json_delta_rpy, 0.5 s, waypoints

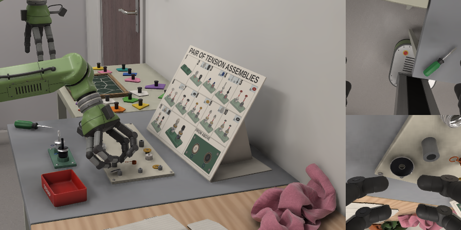R 510 -319 39, 34 -52 -78, 84 54 0, 28, tips 18 -22 130, 18 22 130, -18 22 130, -18 -22 130. L 369 198 201, 0 0 -100, 20 -98 0, 126, tips 18 74 147, 18 -74 147, -18 -74 147, -18 74 147. Base. Camera 261 -1535 587, 28 90 -32, 96 -29 2

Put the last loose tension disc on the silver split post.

{"right": {"position": {"x": 1.3, "y": -2.1, "z": -16.9}, "rotation": {"roll": 1.0, "pitch": 1.1, "yaw": 0.8}, "grip": 0.22, "thumb": {"thumb_x": 0.0, "thumb_y": 0.3, "thumb_z": -0.3}, "index": {"index_x": 0.0, "index_y": -0.2, "index_z": -0.1}, "middle": {"middle_x": 0.0, "middle_y": 0.1, "middle_z": -0.1}, "ring": {"ring_x": 0.0, "ring_y": -0.1, "ring_z": -0.1}}, "left": {"position": {"x": 0.2, "y": 0.0, "z": -0.1}}, "base": {"forward": -0.1, "left": -0.1, "turn_left": 0.0}}
